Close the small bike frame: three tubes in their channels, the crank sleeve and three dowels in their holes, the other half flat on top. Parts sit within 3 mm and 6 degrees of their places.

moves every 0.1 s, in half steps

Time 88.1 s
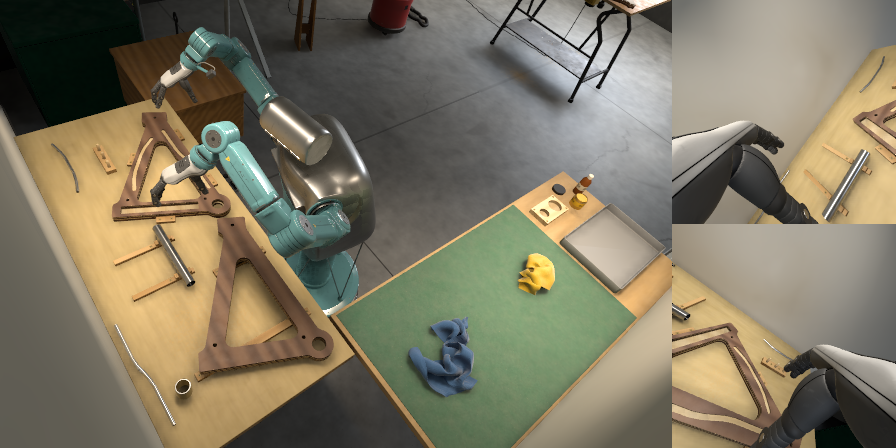C552 R411757550500600500408500462096t515488623i521606624m504606625e449751617 L440737436500600500592500538096t515512623i521394624m504394625e512727407

hold
R500502500
L500502500
Re504494504 Le503494497
Re507488507 Le506490494
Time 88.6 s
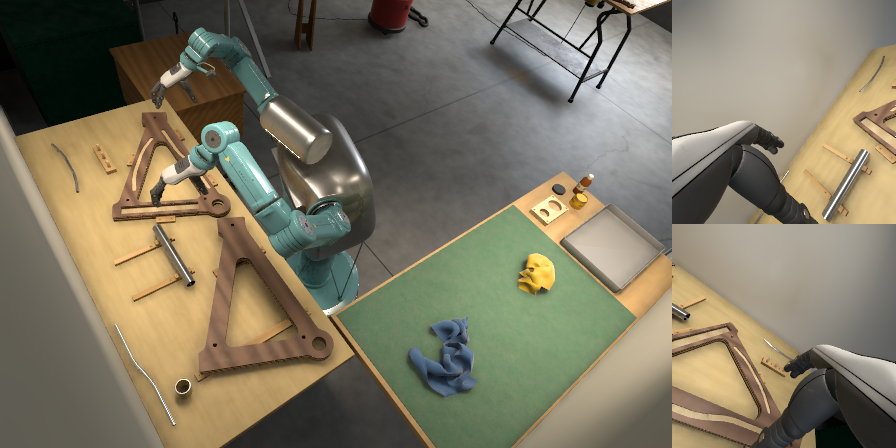C552 R411758550500600500408500462096t515488623i521606624m504606625e449751617 L440737436500600500592500538096t515512623i521394624m504394625e512726407

R500500500e509484508 L500500500e508486494
Re510484510 Le508486494
R497504500e511482511 Le508482494
Re511478511 Le510480493
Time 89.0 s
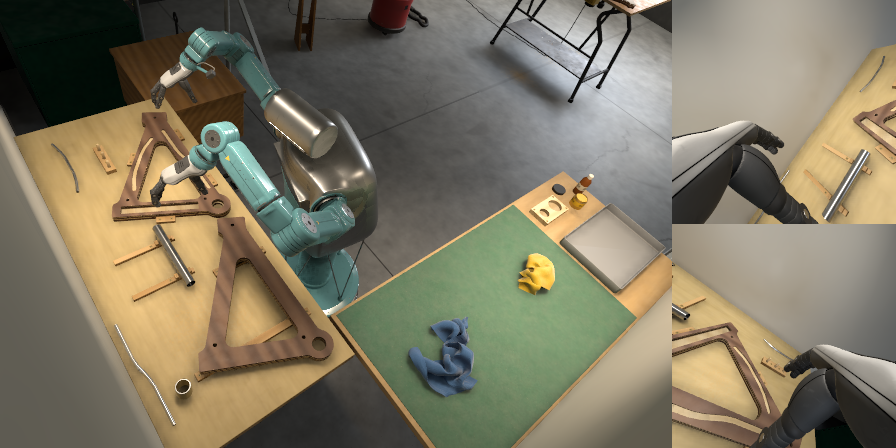C552 R411758550500600500408500462096t515488623i521606624m504606625e451747619 L440737436500600500592500538096t515512623i521394624m504394625e514723406

Re514476511 Le511478491
Re514474511 Le513476493
Re514472511 Le511474494
Re514470511 Le511474494
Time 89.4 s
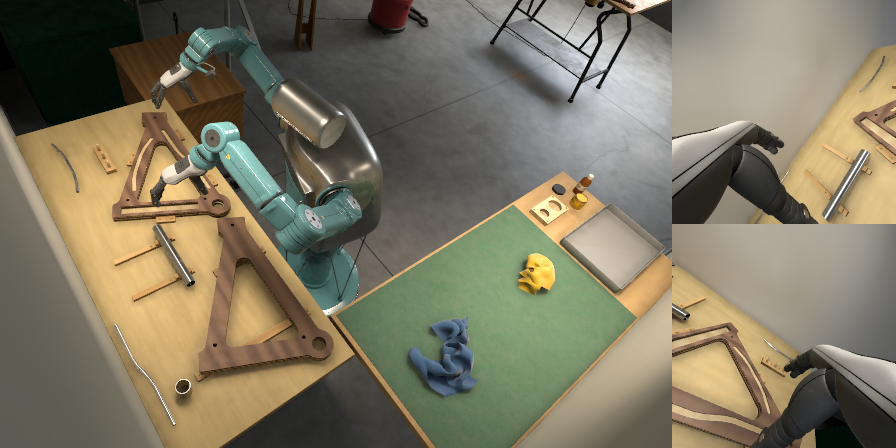C552 R411758550500600500408500462096t515488623i521606624m504606625e454742621 L440737436500600500592500538096t515512623i521394624m504394625e516718405

Re514470511 L500502500e511474494
Re513470510 Le511474494
Re514468508 Le510472496
Re514468508 Le510472496
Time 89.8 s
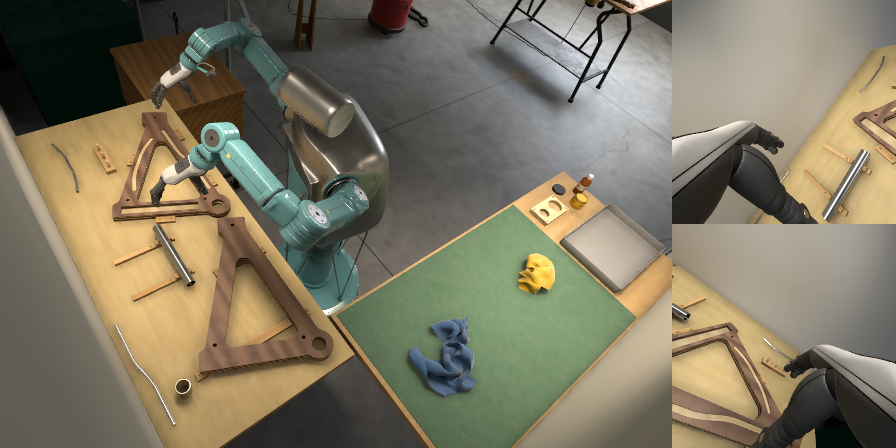C552 R411758550500600500408500462096t515488623i521606624m504606625e457735624 L440737436500600500592500538096t515512623i521394624m504394625e518712404

Re514468508 Le510472496
R500500500e513466507 L500500500e508472497
Re511468506 Le508474497
Re508474506 L501498499e507476499
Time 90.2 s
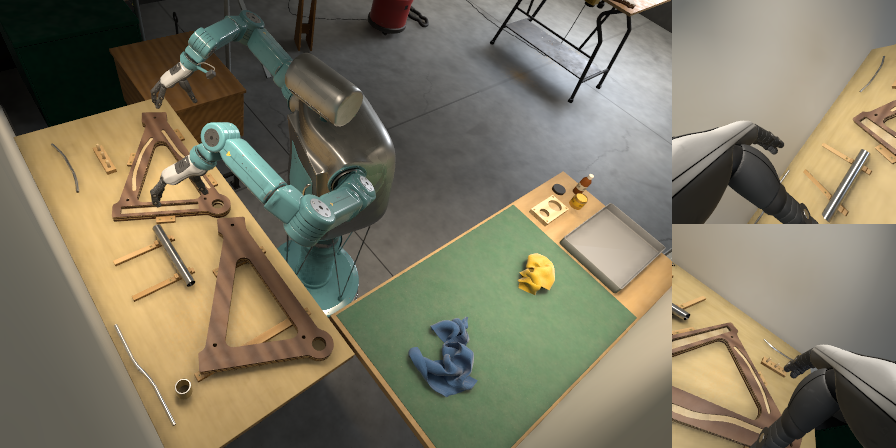C552 R411758550500600500408500462096t515488623i521606624m504606625e459728625 L440737436500600500592500538096t515512623i521394624m504394625e520706403

R501500501e507478504 Le506480497
Re506482503
R500498500e506482503 Le503486500
Re503486500 L500500500
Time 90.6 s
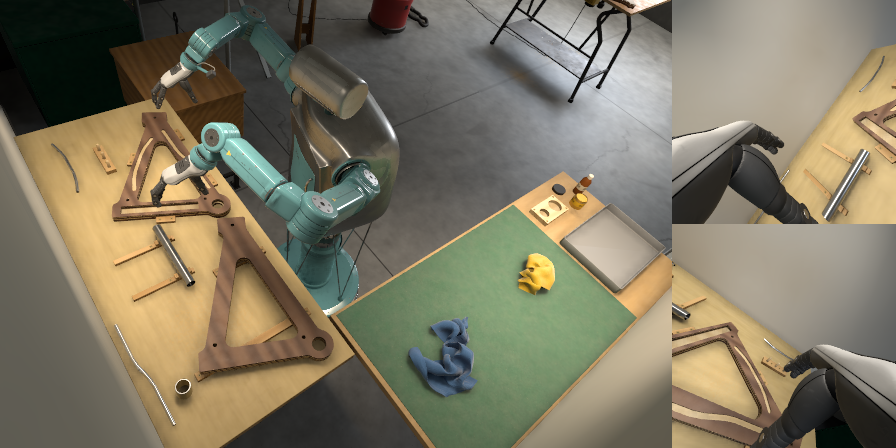C552 R411758550500600500408500462096t515488623i521606624m504606625e461724626 L440737436500600500592500538096t515512623i521394624m504394625e521703403

R500496500
hold
hold
hold
L494524503500496500500t500497501i500503501m500504500
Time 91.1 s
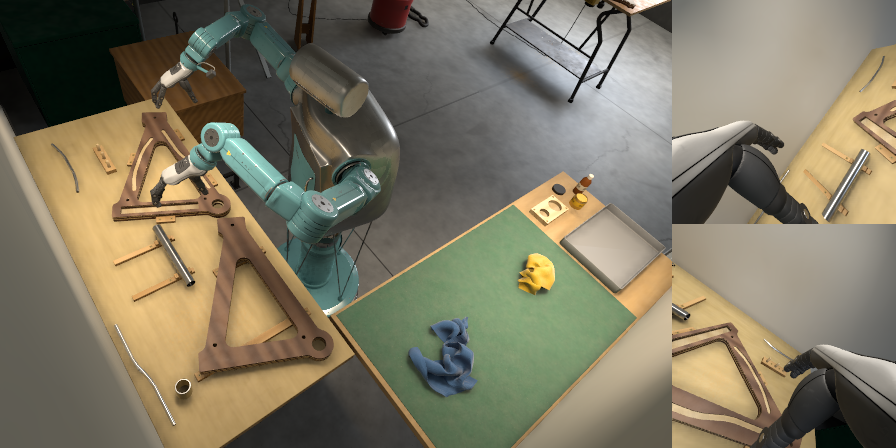C552 R411758550500600500408500462096t515488623i521606624m504606625e461723626 L440737436500600500592500538096t515512623i521394624m504394625e521702403

L486554503500494500500t500491501i500509501m500509500
L480582503500490500500t500488501i500511501m500512500
L477596503500488500500t500489500i500512500m500512500e472530503
L476604504500486500500t500489500i500511500m500512500e470532504
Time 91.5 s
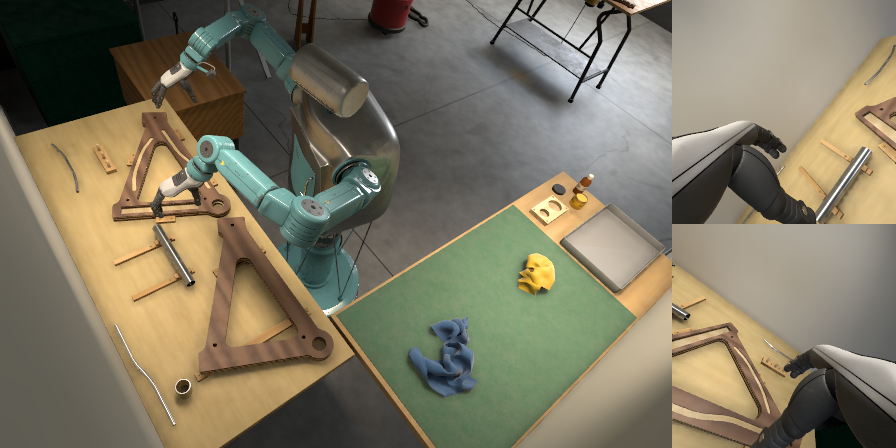C552 R411757550500600500408500462096t515488623i521606624m504606625e461723626 L436752437500600500590500544079t515500624i521407626m504406625e517707403

R500500500 L476604504500486500500t500488500i500511500m500512500e467536507
L476606504500488500500t500495500i500502500m500501500e463540511
L475604503500488500500t500484499i500509499m500504499
L476602504500488503500t500497500i500504500m500504500
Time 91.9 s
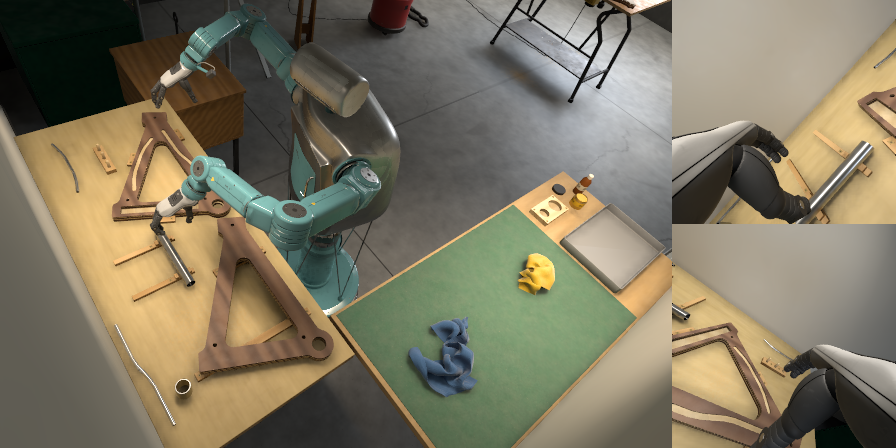C552 R411758550500600500408500462096t515488623i521606624m504606625e461723626 L432771437501600500586499551062t515491624i521415626m504414625e509715405

L479604504500486503500t500498500i500504500
L477604503500488500500t500496500i500504500m500502500e466550520
L480600503500490500500t500501500i501500500m500501500
L486584503i500499500m500501500
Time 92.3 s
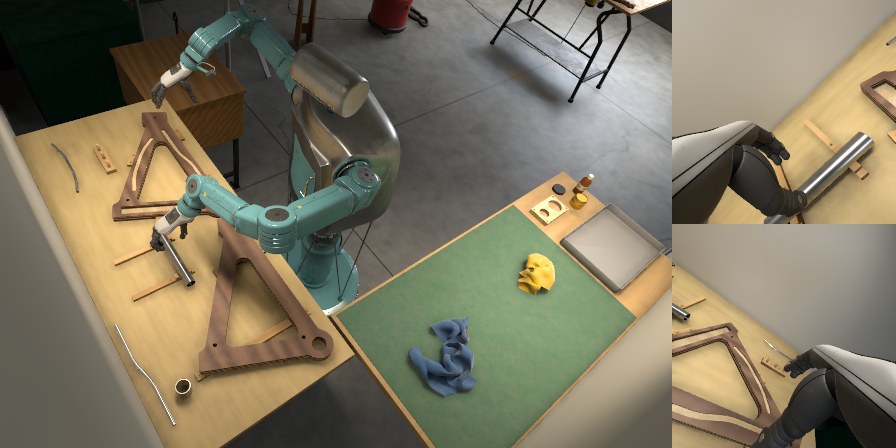C552 R411758550500600500408500462096t515488623i521606624m504606625e461723626 L427793438501600500581499559049t515484624i521422625m504419625e502727409

L493564501
L497536500
hold
hold
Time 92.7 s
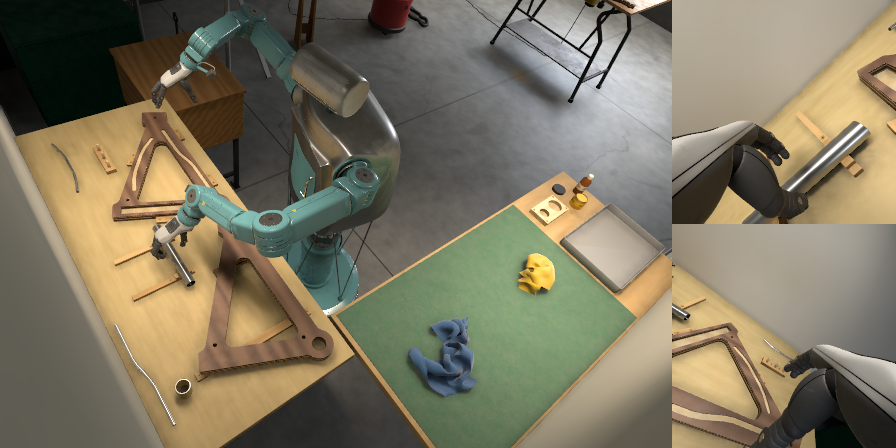C552 R411757550500600500408500462096t515488623i521606624m504606625e461723626 L425804438500600500580500560052t515486624i521420625m504420625e500732410

hold
hold
L497514500t500497500i500503500m500503500
L497530500t500495500i500505500m500505500
L499538501i500505500
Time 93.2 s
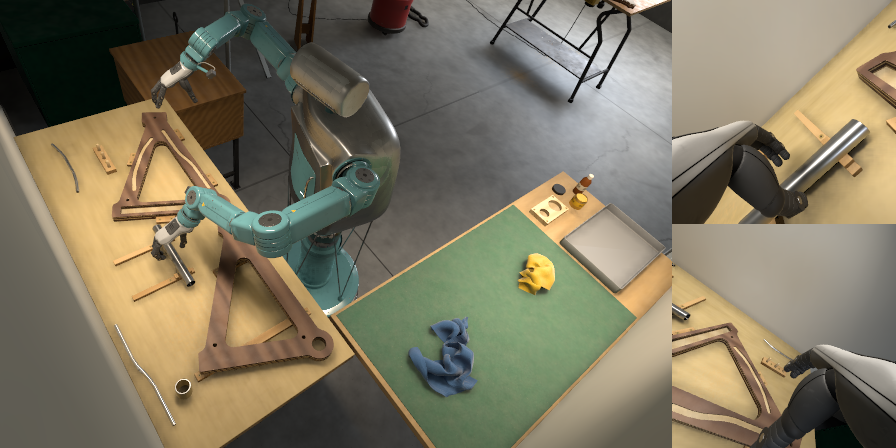C552 R411757550500600500408500462096t515488623i521606624m504606625e461723626 L425806438500600500580500560049t515485624i521421625m504421625e500734410

L500534500t500496500i500505500m500505500e493514507
L500522500t500496500i500505500m500505500
Lt500496500i500505500m500505500
Lt500496500i500505500m500505500
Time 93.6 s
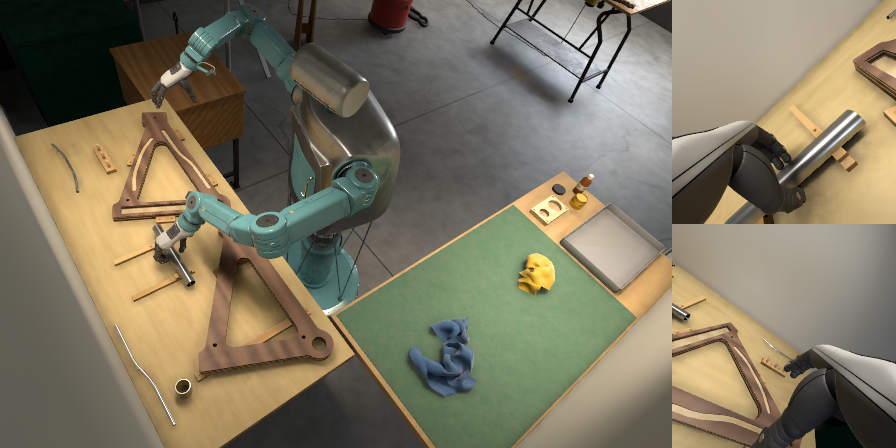C552 R411758550500600500408500462096t515488623i521606624m504606625e461723626 L425812438500600500580500560036t515479624i521429625m504428625e499736411

Lt500496500i500505500m500505500
Lt500496500i500505500m500505500
Lt500496500i500505500m500505500
Lt500495500i500505500m500505500
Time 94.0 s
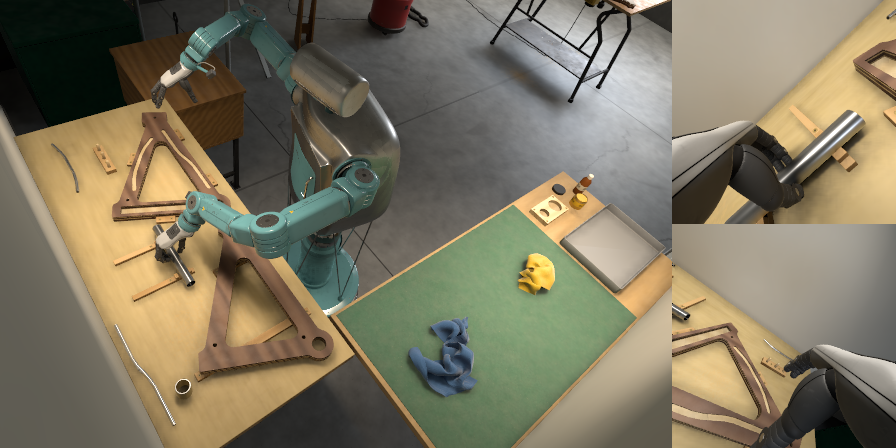C552 R411758550500600500408500462096t515488623i521606624m504606625e461723626 L425812438500600500580500560026t516475624i521434626m504434625e499736411

Lt500495500i500501500m500499500
Lt500495499i500504499m500501499
Lt500489497i500508497m500504498
Lt501485495i500512496m500507497
Lm500506498
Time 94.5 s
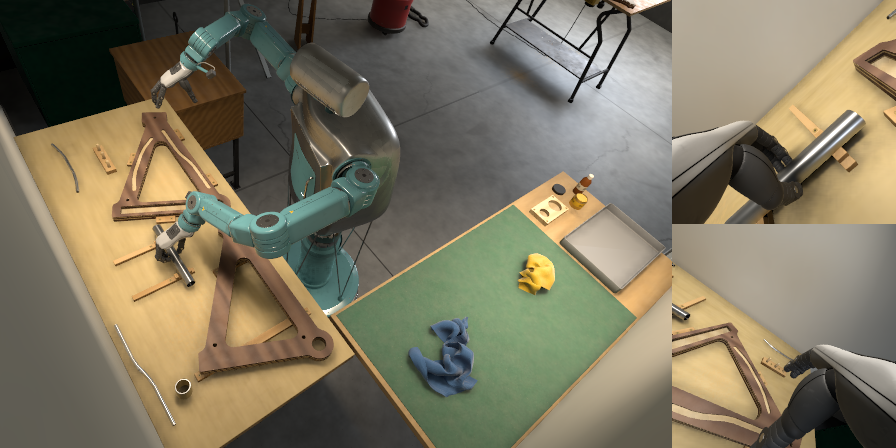C552 R411758550500600500408500462096t515488623i521606624m504606625e461723626 L425812438500600500580500560023t515473624i521435625m504435625e499736411

Lt501484496m500506499
Li499511497
Lm500506498
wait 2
L500474506
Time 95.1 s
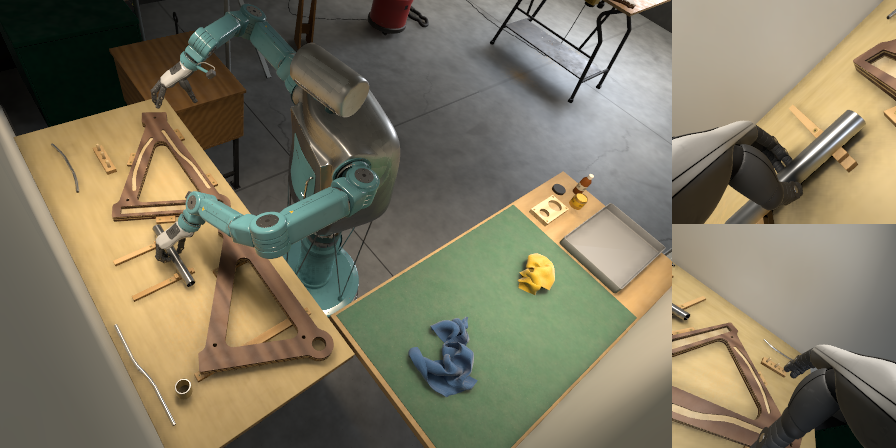C552 R411758550500600500408500462096t515488623i521606624m504606625e461723626 L425812438500600500580500560023t515473624i521436625m504435625e499736411

L497448514
L492438542500492500500
L486450574499482499500e461476557
L482470595499472499500e446490582
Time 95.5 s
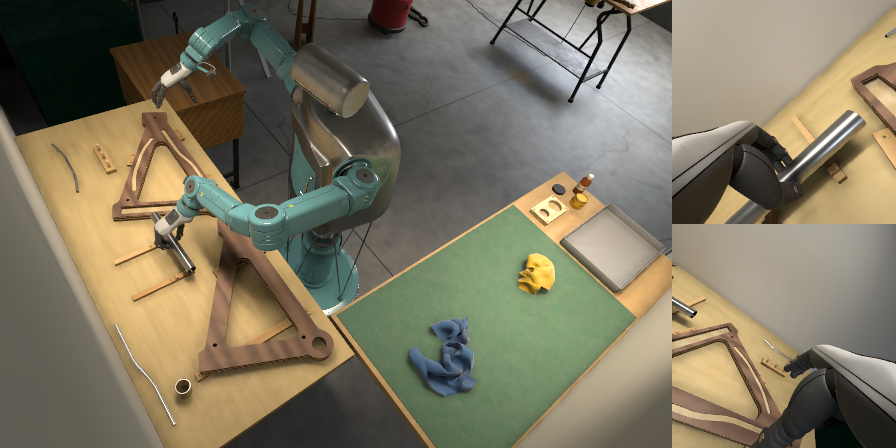C552 R411757550500600500408500462096t515488623i521606624m504606625e461723626 L424803444500600500578500563023t515473624i521436625m504435625e495731416

L479484600500466500500e444502599
L482496600500464500500e448514609
L482500600499466501500e458526613
L485510589499474501500e471546598
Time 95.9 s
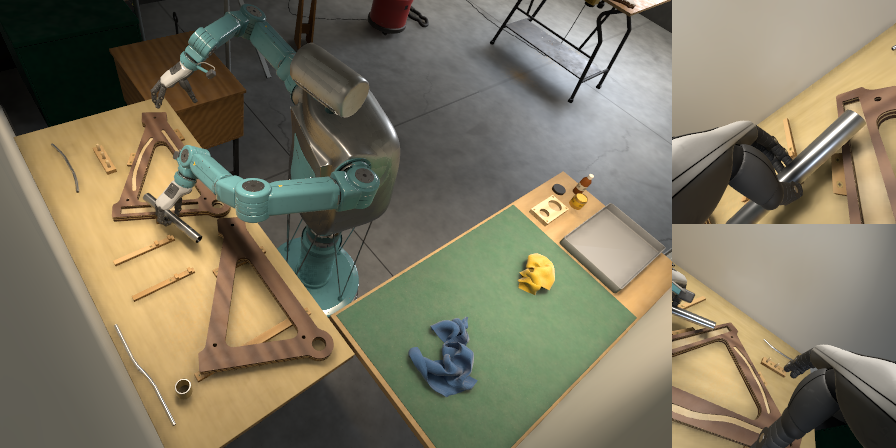C552 R411757550500600500408500462096t515488623i521606624m504606625e461723626 L419800467500600500558500581023t515473624i521436625m504435625e485734438

L487516572500486500500e483552576
L493514541500494500500e493536544
hold
hold
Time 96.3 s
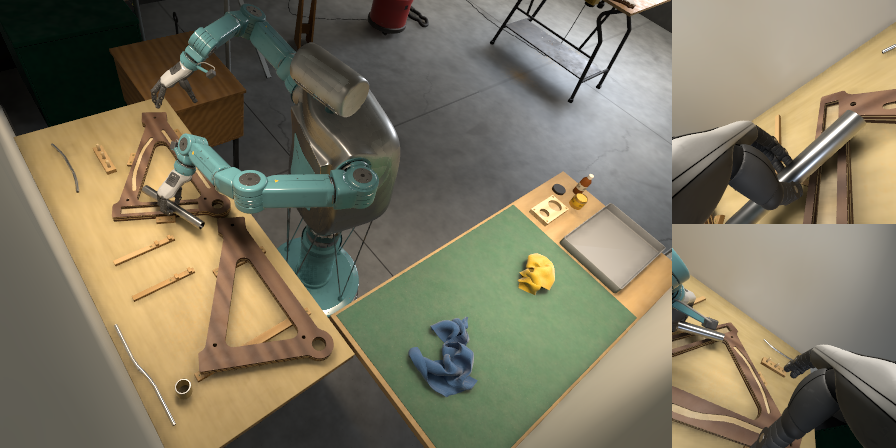C552 R411758550500600500408500462096t515488623i521606624m504606625e461723626 L418802477500600499552500585023t515473624i521436625m504435625e482741449

hold
hold
B500498502
B500492507
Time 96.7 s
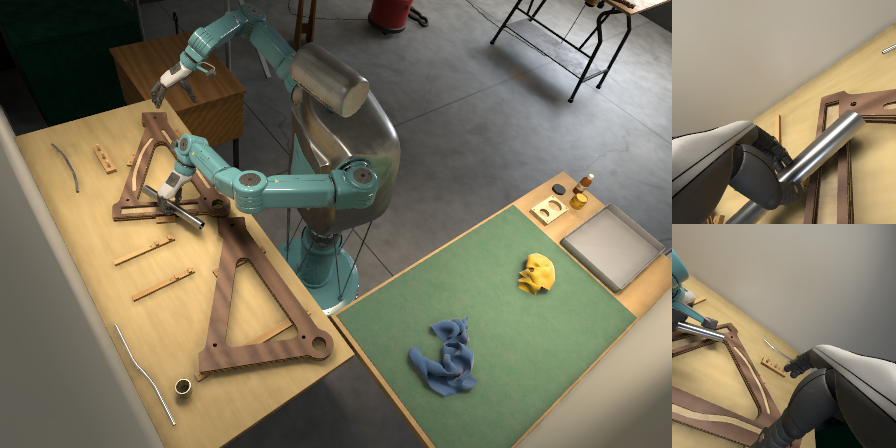C552 R410757550500600500408500461096t515488623i521606624m504606625e461723626 L418802477500600500552500585023t515473624i521436625m504435625e483741449

B500483515
B500474523
B500466531
B500458538
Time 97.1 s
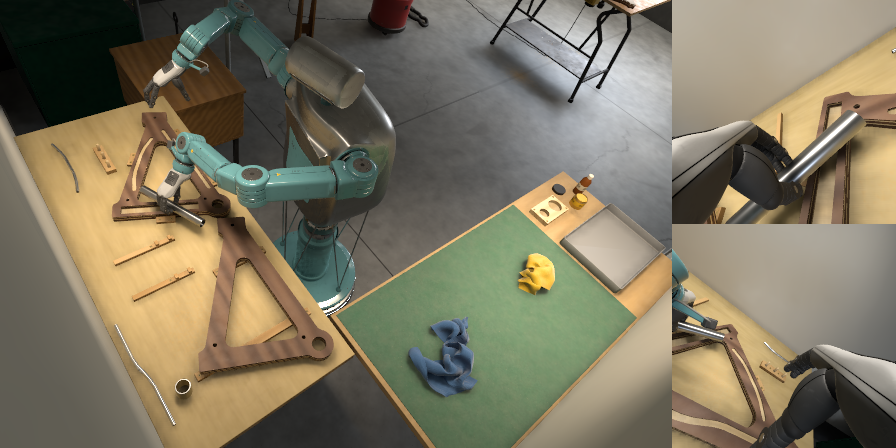C552 R404757550500600500411500454096t515488623i521606624m504606625e450723629 L417802478500600500545500589023t515473624i521436625m504435625e483741454

B500451544
B501445550
B502441555
B502437558
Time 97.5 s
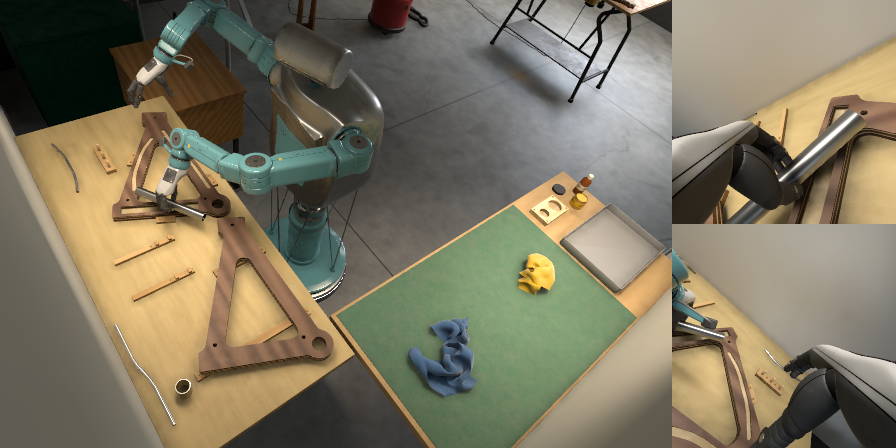C552 R391757549500600500419500441096t515488623i521606624m504606625e426723634 L415802480500600500531500595023t515473624i521436625m504435625e484741466

B502433561
B502431563
B502430564
B502431563
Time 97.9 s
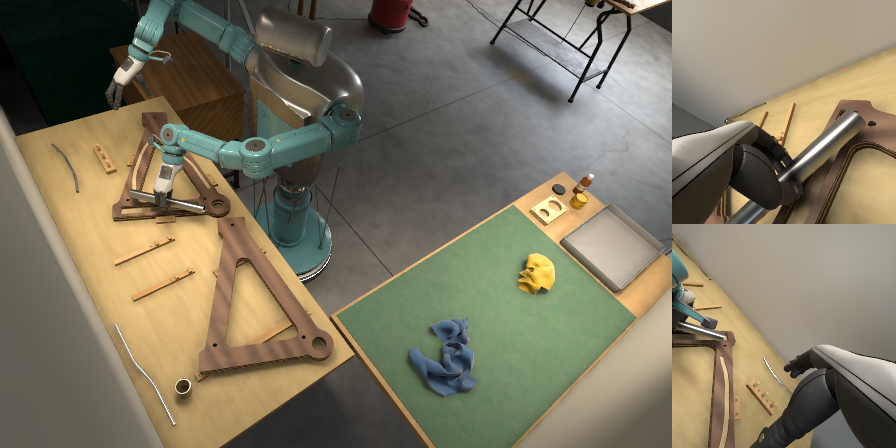C552 R375757545500600500432500427096t515488623i521606624m504606625e393723636 L412802482500600500512500599023t515473624i521436625m504435625e483741481

B502432562
B502435559
B502438556
B501443552
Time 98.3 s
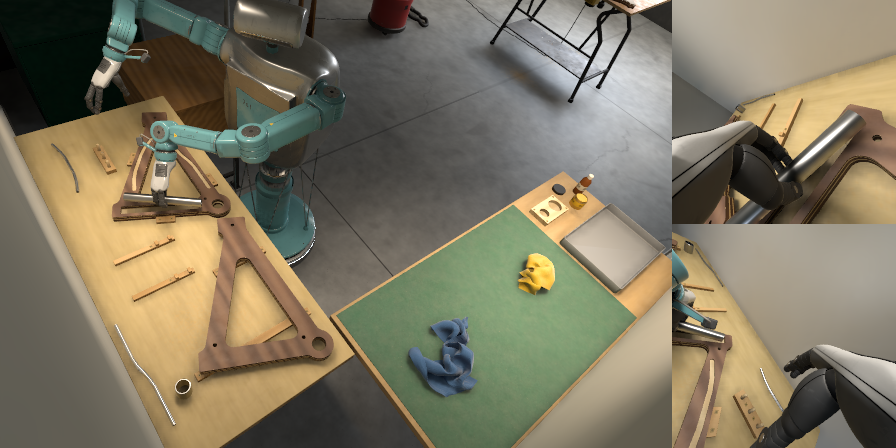C552 R361758539500600500446500416096t515488623i521606624m504606625e363723631 L409802483500600500495500600023t515473624i521436625m504435625e479741495

B501449547
B501456541
B500463534
B500470527
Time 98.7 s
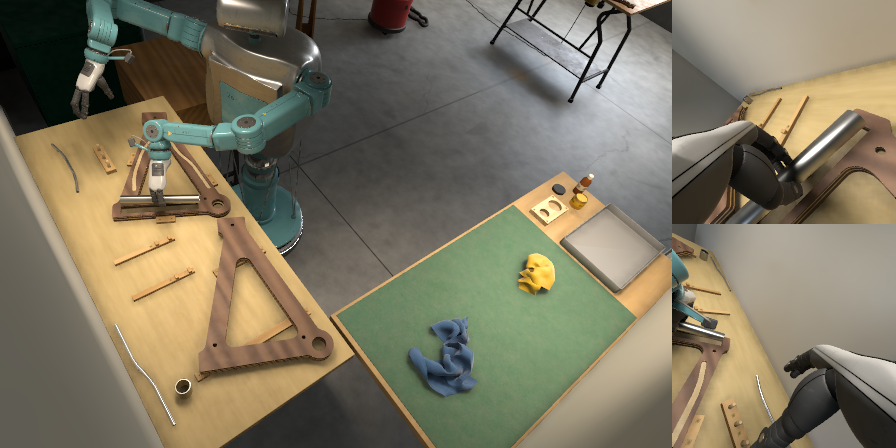C552 R353758533500600500456500410096t515488623i521606624m504606625e342723624 L407803484501600500483500598023t515473624i521436625m504435625e475741504

B500479519
B500488512
hold
hold
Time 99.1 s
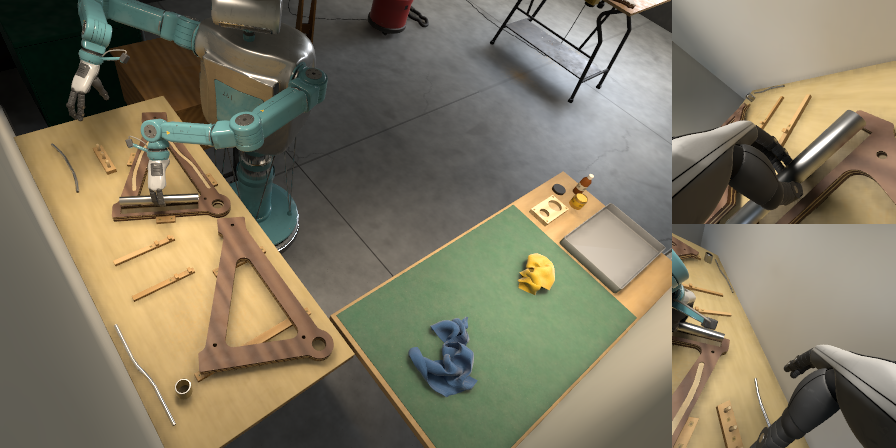C552 R351758532500600500459500409096t515488623i521606624m504606625e336723622 L406803484501600500480500598023t515473624i521436625m504435625e473741507

hold
hold
hold
hold
L496516496500496500500e496520507
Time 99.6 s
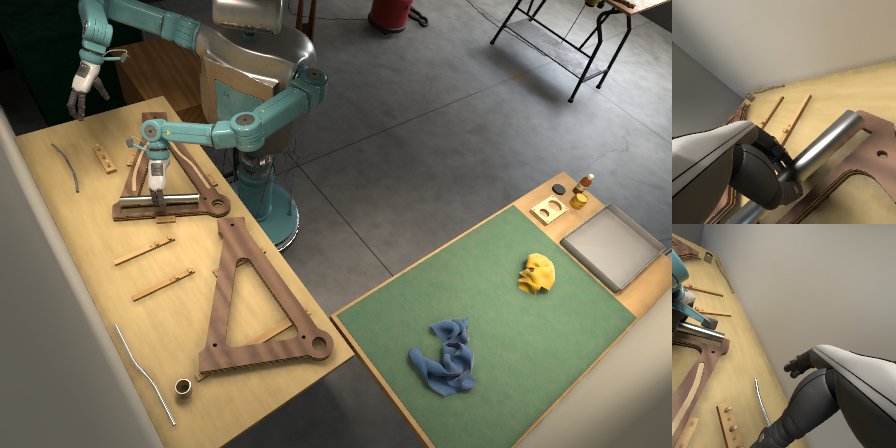C552 R352757532500600500459500409096t515488623i521606624m504606625e336723622 L406803483500600500480500598023t515473624i521436625m504435625e473741507

L492532494500494500500e489538514
L493540496t502484495e492546514
L496536499e497538511
L499522499e500524506
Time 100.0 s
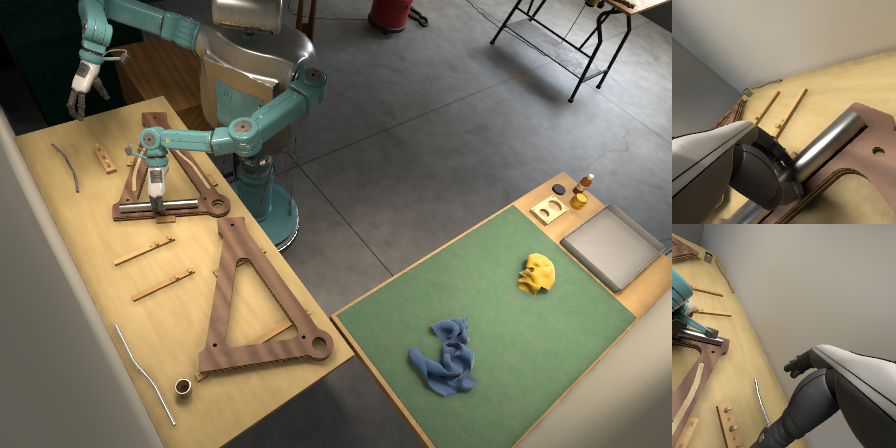C552 R352757532500600500459500409096t515488623i521606624m504606625e336723622 L405811483501600500477500597023t516473624i521436625m504435625e472749510

Le501508501
hold
hold
L500502500t501492498i500505498m500503499
Lt500499500i500499500m500500501
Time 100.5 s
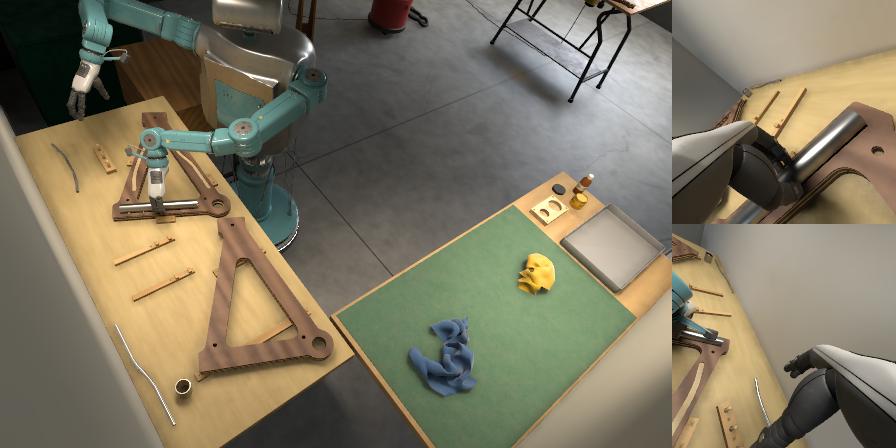C552 R352757532500600500459500409096t515488623i521606624m504606625e336723622 L405811483500600500477500597023t516474624i521436625m504435625e472750510

Lt500501500m500499500
Lt500502500i500499500m500498500
Lt500502500i500498500m500497500
Lt500503500i500497500m500497500
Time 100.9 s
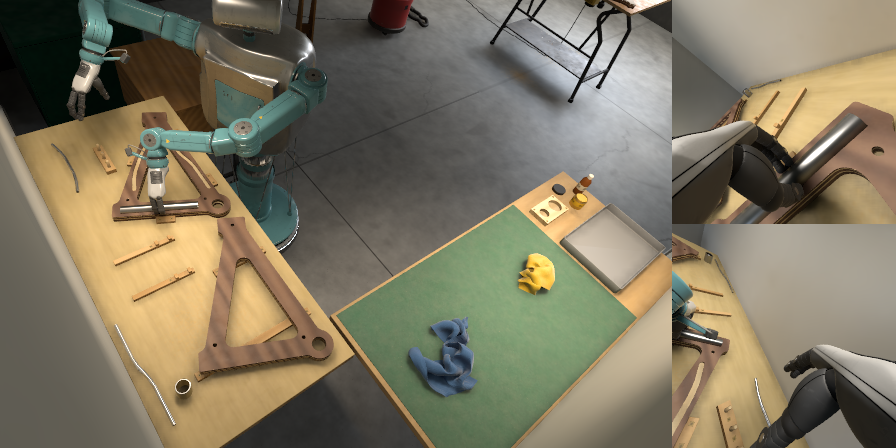C552 R352757532500600500459500409096t515488623i521606624m504606625e336723622 L405811483500600500477500597026t516475624i521434625m504433625e472750510

Lt500507500i500491500m500493500
Lt500508500i500491500m500493500
Lt500507500i500492500m500496500
Lt500501500i500494500m500498500
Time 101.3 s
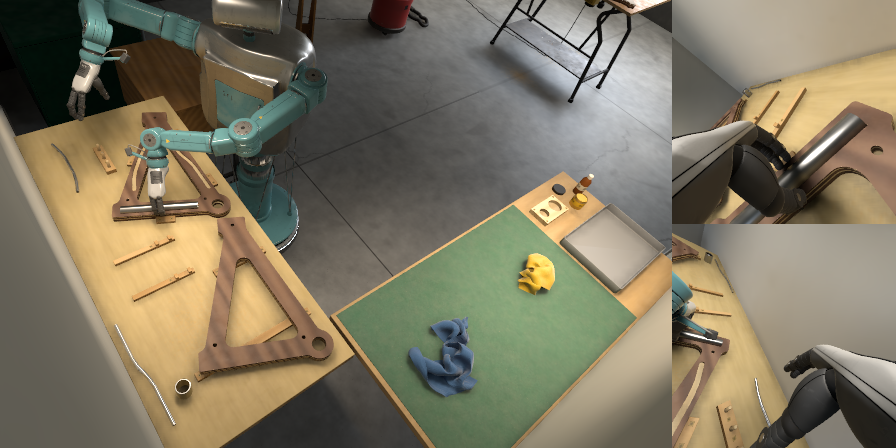C552 R352758532500600500459500409096t515488623i521606624m504606625e336723622 L405811483500600500477500597042t515482624i521424625m504427625e471750510

Lt500498500i499500500m500498500
Li500503500
hold
hold
Rm500499500 Lm500499501
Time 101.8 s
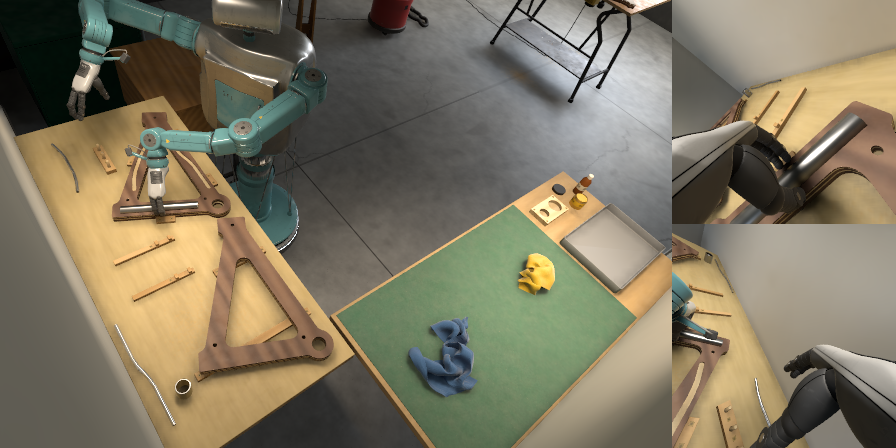C552 R352757532500600500459500409096t515488623i521606624m504606625e336723622 L405811483501600500477500597039t516480624i521426625m504426625e471750510

Ri498500500m500485500
Ri496500500m500453485
Ri495500500m501445465
Rm502459453
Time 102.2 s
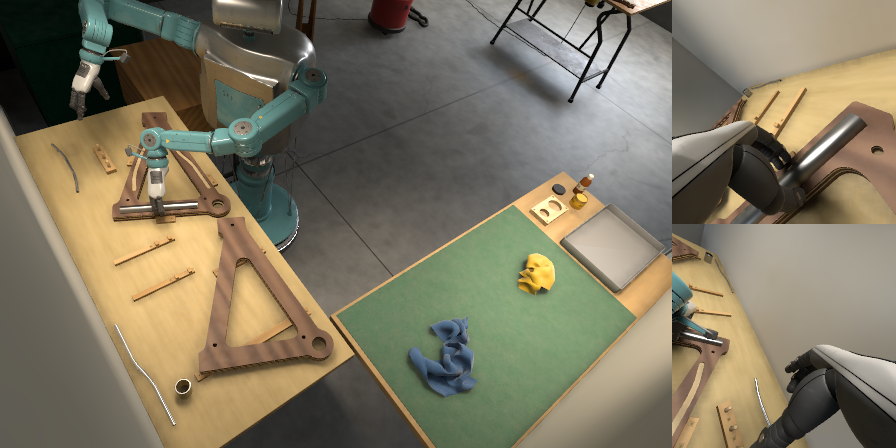C552 R352757532500600500459500409081t515488623i518606624m504561610e336723622 L405811483501600500477500597039t516480624i521427625m504427625e471750510

Ri498500500m502483464
Rm501495483
Rm501498495
hold
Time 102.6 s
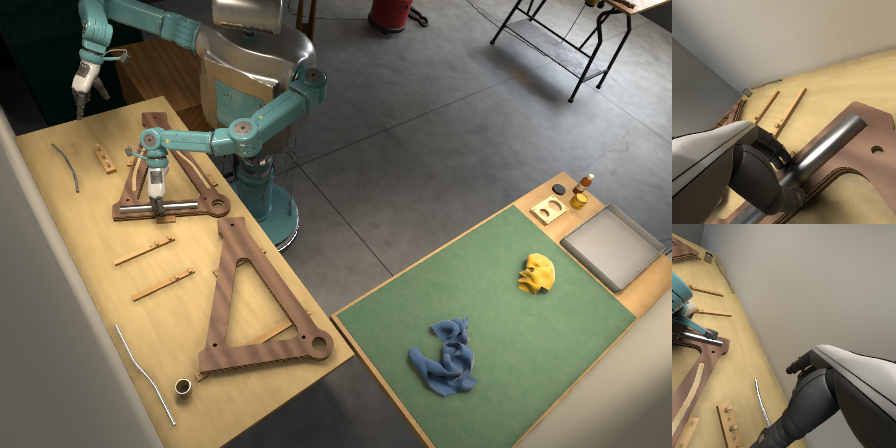C552 R352757532500600500459500409072t515488623i516605624m506544575e336723622 L405811483501600500477500597039t516480624i521427625m504427625e471750510

R493512499500504500500t500505501i500495501m500500499 L500488500
R479534493500510500500t500511501i500489501 L500466500
R466558489500516500500t500512501i500488501 L500440500
R455576486500522500500t500511499i499487495 L500420500m500501499
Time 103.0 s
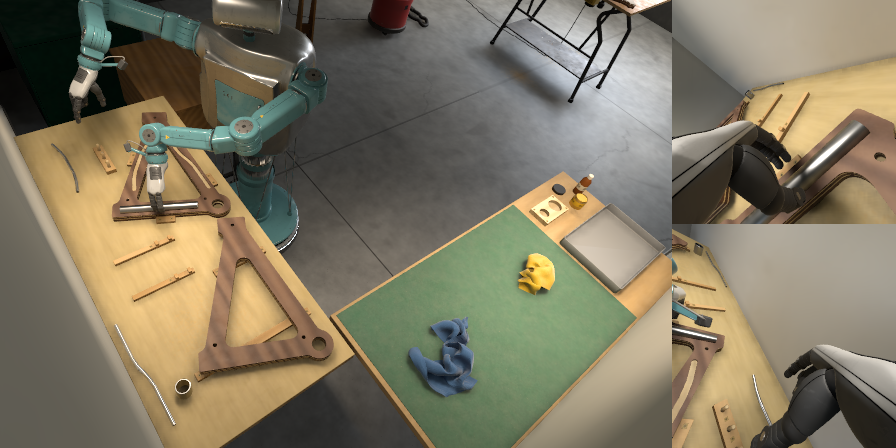C552 R348764530500600500453500412057t515498624i516595625m506544574e336725621 L405804483500600500477500597039t516480624i521427625m504426626e472747509

R449588483500526500500t500511493i500487487 L501408499
R448590482500526500500t500512486i501487483 L501404499m500501500e504444493
R448590485499526501500t500511484i501490488 L500410500e499444499
R448590485499526501500t501509489i501490495 L500420500e499450501
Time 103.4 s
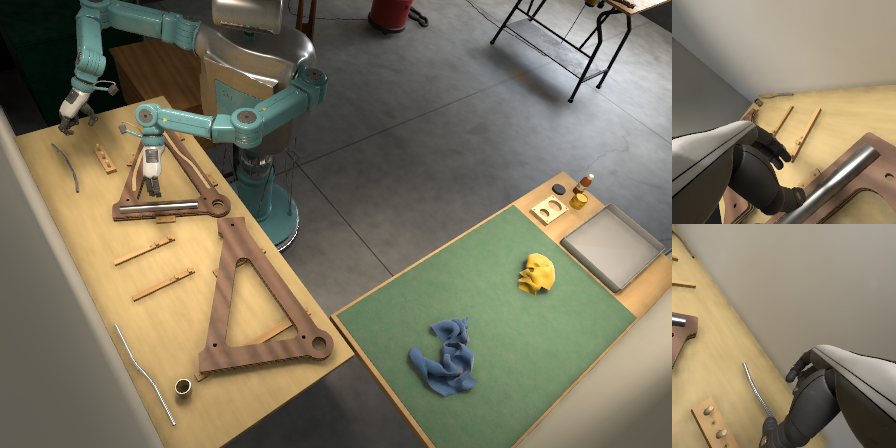C552 R337782527500600500438500422033t516513612i516577609m506544574e335729618 L405785482500600500477500597038t516480624i521427625m504427625e473736507

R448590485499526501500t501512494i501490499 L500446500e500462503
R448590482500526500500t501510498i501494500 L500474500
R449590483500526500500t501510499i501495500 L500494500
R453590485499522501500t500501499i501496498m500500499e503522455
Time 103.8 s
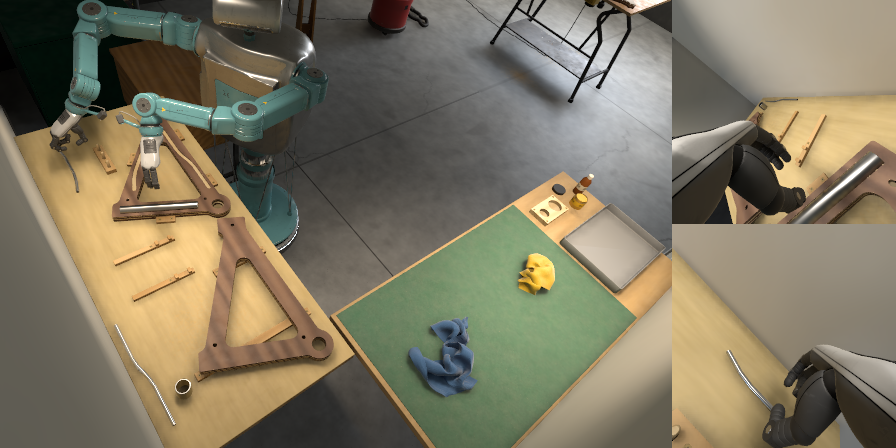C552 R326801523501600501424501435016t517525607i517568608m506544574e335734610 L405778483500600500477500597038t516480624i521427625m504427625e473731508

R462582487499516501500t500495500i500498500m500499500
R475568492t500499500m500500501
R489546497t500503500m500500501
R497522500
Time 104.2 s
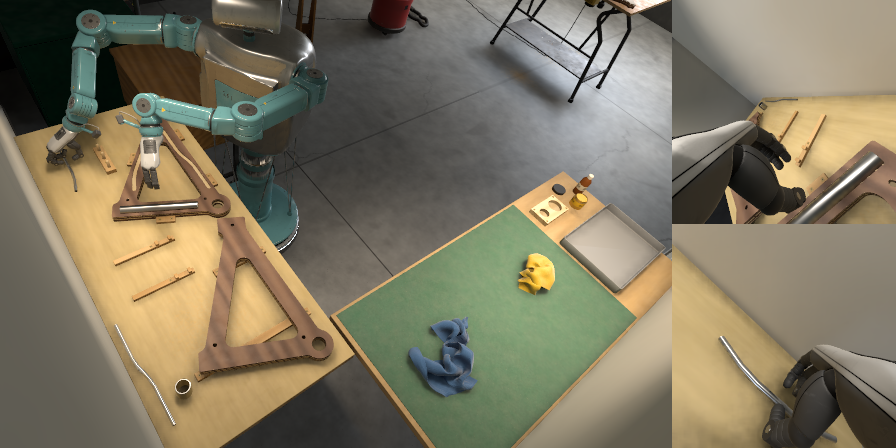C552 R320816522500600500420500441015t517525606i517566608m506543575e336738604 L405778483500600500477500597038t516480624i521427625m504427625e473731508

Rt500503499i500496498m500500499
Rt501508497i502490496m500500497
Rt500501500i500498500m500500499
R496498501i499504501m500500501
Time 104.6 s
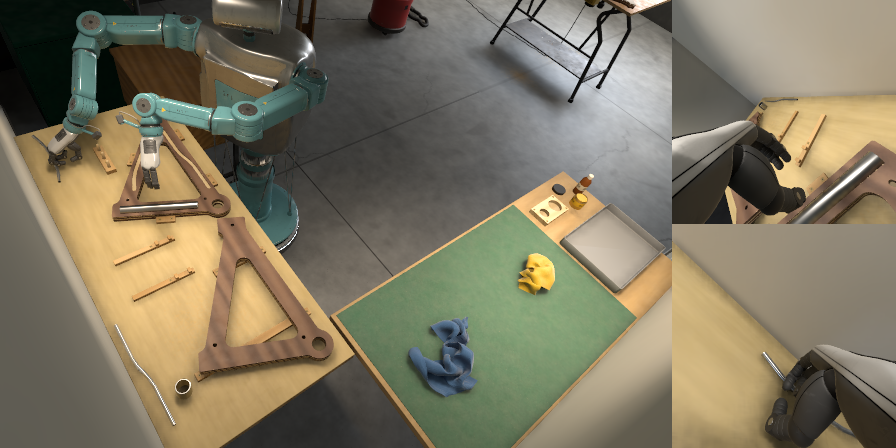C552 R320816521500600500420500441006t517531605i519560606m506543573e336739604 L405778483500600500477500597038t516480624i521427625m504427625e473731508

R475494509500498500500t500497502i499506502
R453490518500496500500
R446498523500496500500
R453506518
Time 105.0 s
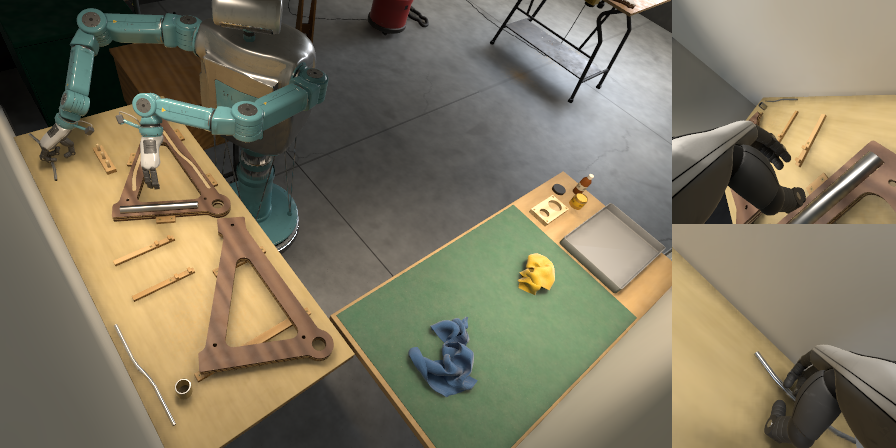C552 R313815524500600500421500439011t517528607i518566608m506543574e335739607 L405778483500600500477500597038t516480624i521427625m504427625e473732508

R473506510
hold
R500500500
R500500500
hold
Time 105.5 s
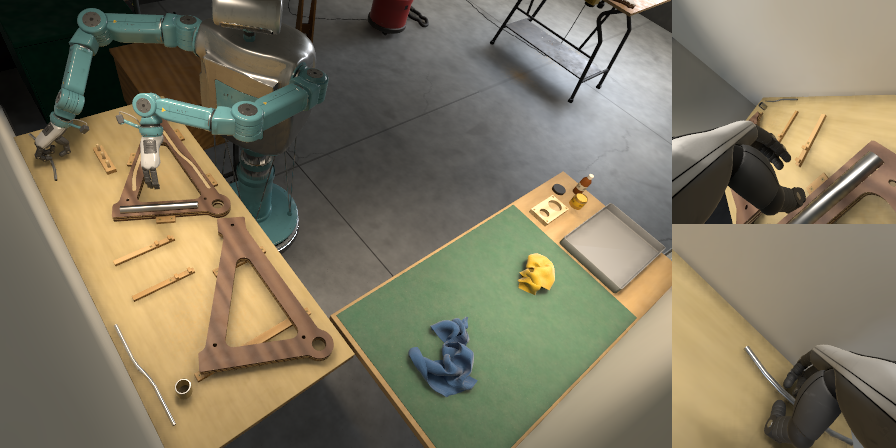C552 R309816526500600500421500439012t517528607i518566608m506543574e335739608 L405778483500600500477500597038t516480624i521427625m504427625e473732508

R487498507500498500500
R466492520
R453494527500498500500e499492518
R453502527
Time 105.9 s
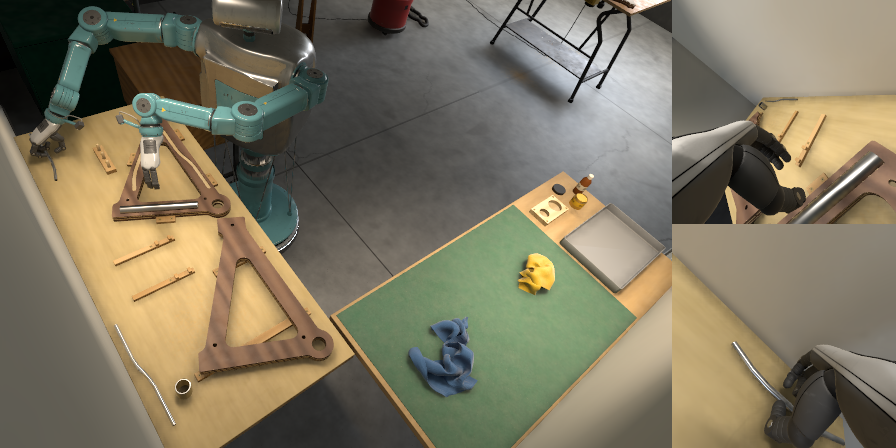C552 R304815529500600500422500438012t517528607i518566608m506543574e335738611 L405778483500600500477500597038t516480624i521427625m504427625e473731508

R466508520
hold
hold
R500500500
hold
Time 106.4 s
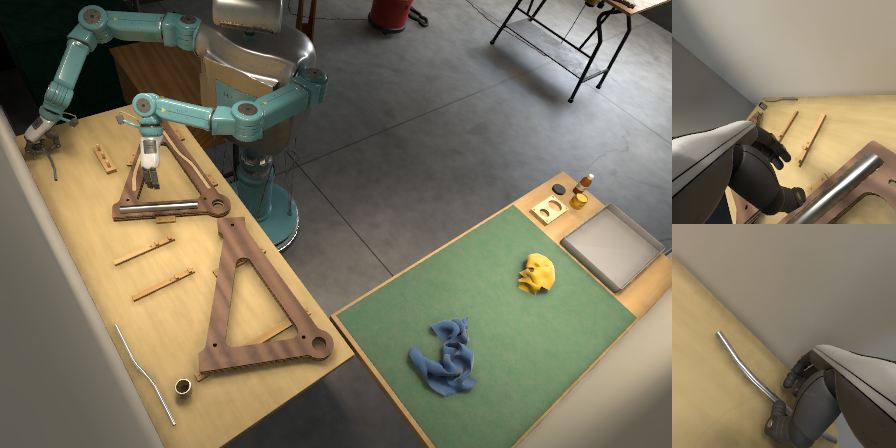C552 R299816532500600500422500438012t517528607i518566608m506543574e335738612 L405778483500600500477500597038t516480624i521427625m504427625e473731508

R500502500
R499512499
R496524499
R496528499
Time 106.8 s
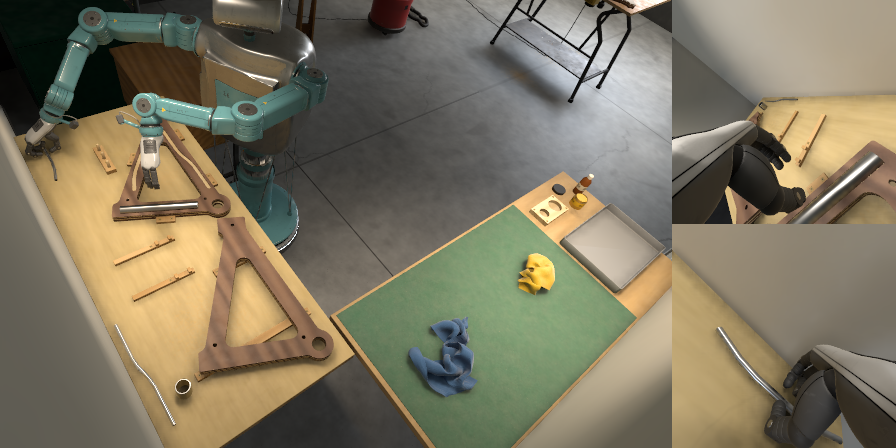C552 R298819531500600500422500438012t517528607i518566608m506543574e335739611 L405778483500600500477500597038t516480624i521427625m504427625e473731508

R499526499
hold
R501506501
hold
hold
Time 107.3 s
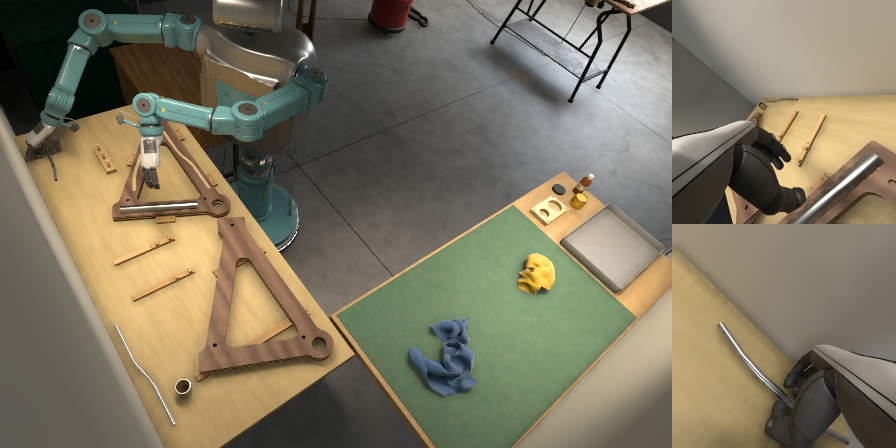C552 R298821531500600500422500438011t517528606i518565607m506543574e335741610 L405778483500600500477500597038t516480624i521427625m504427625e473731508

Rt500505500i500496501
R501504501501500501500
Ri500496501
R500502503i500495500
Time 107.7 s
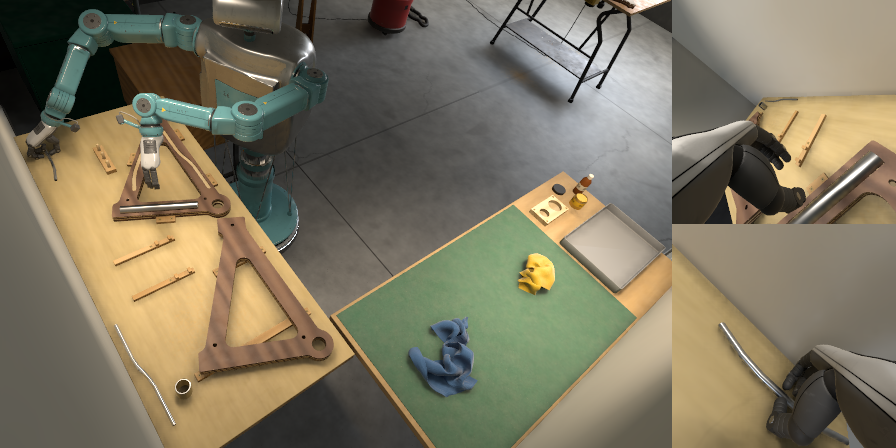C552 R299821531499600500422499438005t517533606i518562608m506543574e335741610 L405778483500600500477500597038t516480624i521427625m504427625e473731508

hold
R500504503t500502500i500495500
Rt500502500i500495500
Rt500503500
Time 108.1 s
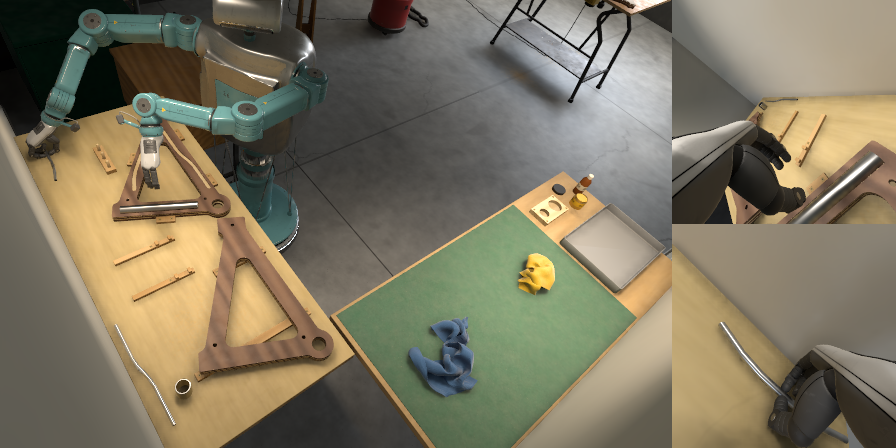C552 R298821531499600500422499438000t517535607i519557608m506543574e335741610 L405778483500600500477500597038t516480624i521427625m504427625e473731508

Rt500498500i500501500
Rt500501499i500499499m500500499
Rt501503498i501497498m500500497
R500502500
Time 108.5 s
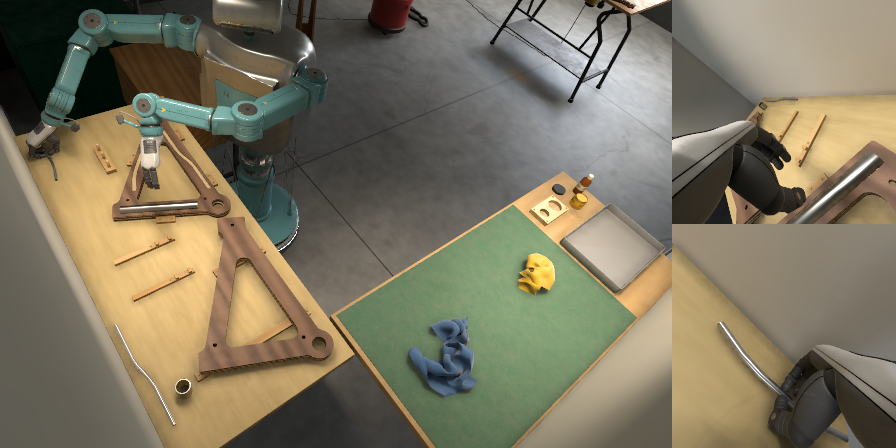C552 R298821531499600500422499438000t518535606i519556607m506543572e335741610 L405778483500600500477500597038t516480624i521427625m504427625e473731508

Rt501503498i501496499m500500497
R500502500m500500497
Rt500503499m500500497
Rt500504499i500496499m500500497
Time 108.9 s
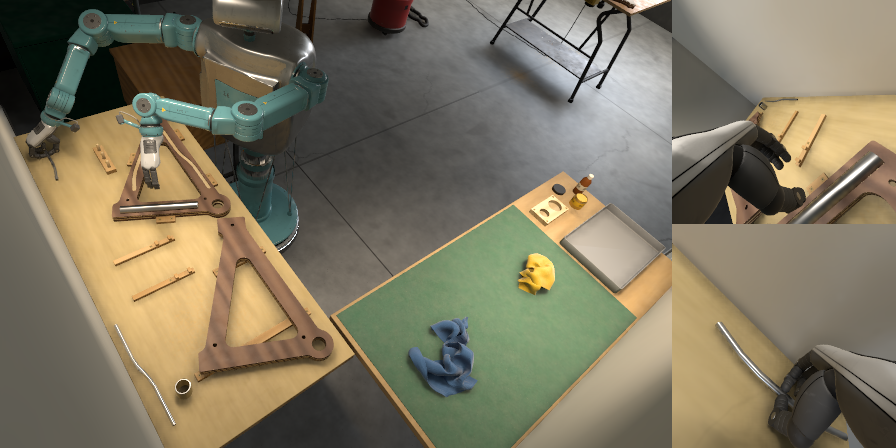C552 R298821531499600500422499438000t518535605i519555607m506543569e335741610 L405778483500600500477500597038t516480624i521427625m504427625e473731508

Rm500500497
hold
Rm500500497
hold
